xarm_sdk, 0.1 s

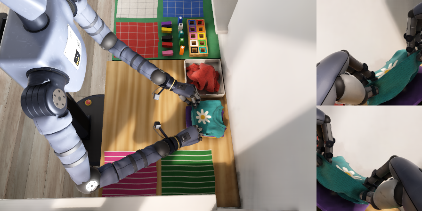R 598 -205 854, 49 37 -79, 78 24 58, 2, tips 17 37 126, 21 55 127, 6 52 128, -13 47 122, -27 49 109. L 599 -82 854, 49 -37 -79, -77 24 -59, 2, tips 17 -37 125, 25 -54 126, 3 -54 127, -13 -48 122, -27 -49 109. Base. Camera 403 -534 1985, 2 37 -93, 100 -3 1
right.set_servo_cartesian([598.5, -204.8, 853.8, 143.6, -9.8, 114.1])
right.set_gripper_position(13)
right.move_thumb(16.7, 36.9, 125.5)
right.move_index(21.1, 54.6, 126.7)
right.move_middle(5.7, 52.3, 128.0)
right.move_ring(-12.5, 47.1, 122.0)
right.move_little(-27.1, 49.0, 109.3)
left.set_servo_cartesian([599.1, -82.1, 854.0, -143.2, -9.5, -114.3])
left.set_gripper_position(20)
left.move_thumb(16.6, -36.5, 125.2)
left.move_index(24.7, -54.0, 126.5)
left.move_middle(3.4, -53.6, 126.9)
left.move_ring(-12.8, -47.9, 122.5)
left.move_little(-27.3, -48.8, 109.4)
base.move(0.0, 0.0, 0.0)

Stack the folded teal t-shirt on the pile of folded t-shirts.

right.set_servo_cartesian([587.6, -204.5, 844.0, 143.7, -9.8, 114.1])
right.set_gripper_position(0)
right.move_thumb(19.3, 74.0, 106.9)
right.move_index(19.6, 33.0, 117.0)
right.move_middle(4.9, 37.8, 120.1)
right.move_ring(-12.5, 46.8, 121.9)
left.set_servo_cartesian([588.3, -83.0, 844.6, -143.1, -9.6, -114.3])
left.set_gripper_position(0)
left.move_thumb(19.7, -72.6, 107.6)
left.move_index(18.9, -34.2, 117.4)
left.move_middle(5.0, -40.4, 119.8)
left.move_ring(-12.5, -46.8, 122.0)
left.move_little(-27.1, -49.6, 109.4)
base.move(0.2, 0.0, 0.0)
